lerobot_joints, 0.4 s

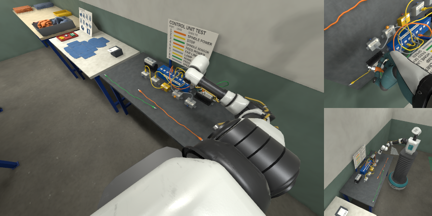R joints -1 59 113 36 -107 -15, 311 -538 225, -51 -60 -62, 72 10 -69, 3, tips 18 34 106, 20 59 107, 6 45 62, -10 43 55, -22 42 51. Torso joints 438. Base. Head -33 55. Camera 52 -45 730, 48 -31 -82, -54 -84 0
{"j1.pos": -1.1, "j2.pos": 58.7, "j3.pos": 113.3, "j4.pos": 35.6, "j5.pos": -106.8, "j6.pos": -14.5, "grip.pos": 3, "thumb_x.pos": 18.0, "thumb_y.pos": 34.0, "thumb_z.pos": 105.8, "index_x.pos": 20.3, "index_y.pos": 58.6, "index_z.pos": 107.0, "middle_x.pos": 6.5, "middle_y.pos": 45.3, "middle_z.pos": 62.4, "ring_x.pos": -9.9, "ring_y.pos": 43.4, "ring_z.pos": 55.5, "little_x.pos": -21.9, "little_y.pos": 41.6, "little_z.pos": 50.7, "t1.pos": 438.2, "forward.pos": 0.0, "left.pos": 0.0, "turn_left.pos": 0.0, "pan.pos": -33.0, "tilt.pos": 55.0}

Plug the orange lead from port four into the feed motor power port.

{"j1.pos": -0.7, "j2.pos": 54.6, "j3.pos": 113.2, "j4.pos": 16.1, "j5.pos": -104.1, "j6.pos": -11.0, "grip.pos": 0, "thumb_x.pos": 21.3, "thumb_y.pos": 52.1, "thumb_z.pos": 95.8, "index_x.pos": 22.5, "index_y.pos": 42.2, "index_z.pos": 95.4, "middle_x.pos": 6.5, "middle_y.pos": 45.3, "middle_z.pos": 62.7, "ring_x.pos": -9.9, "ring_y.pos": 43.4, "ring_z.pos": 56.2, "little_x.pos": -21.4, "little_y.pos": 41.6, "little_z.pos": 51.0, "t1.pos": 438.2, "forward.pos": 0.1, "left.pos": 0.0, "turn_left.pos": 0.0, "pan.pos": -33.0, "tilt.pos": 55.0}
